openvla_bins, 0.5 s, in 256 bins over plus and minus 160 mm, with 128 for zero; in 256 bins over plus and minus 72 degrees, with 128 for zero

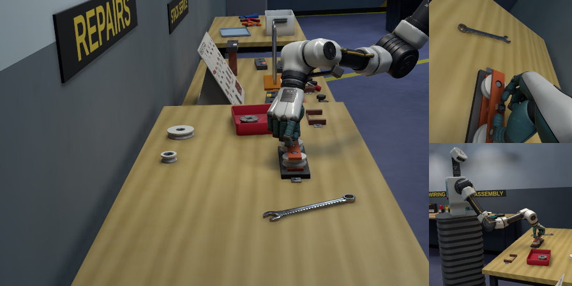R 187 6 1419, 3 94 34, -39 33 -86, 13, tips 18 27 106, 18 67 107, 6 44 74, -10 41 66, -21 40 59. Base. Camera 534, -4 -94 -33

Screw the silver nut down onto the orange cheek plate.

128 129 126 124 57 102 35 128 128 128 128 128 128 128 128 128 128 128 128 128 127 129 128 128 128
